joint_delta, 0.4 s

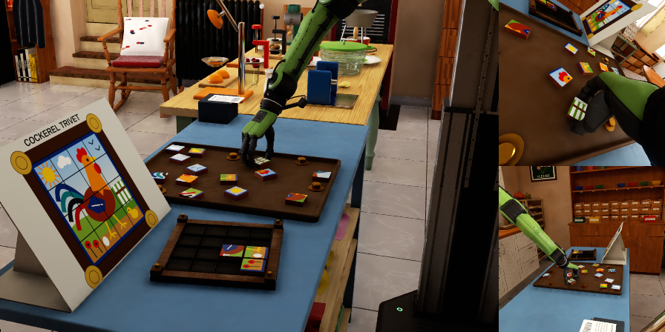R joints -45 55 62 8 77, 154 -614 22, 0 1 -100, 88 -48 -1, 55, tips 15 12 125, 24 82 126, 6 82 125, -10 40 66. Torso joints 867. Base. Camera 1614 -217 605, -89 -26 -37, -28 96 1

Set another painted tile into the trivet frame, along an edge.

R500501500500501489t500506500i500493500m500494500r500500500 B500500500
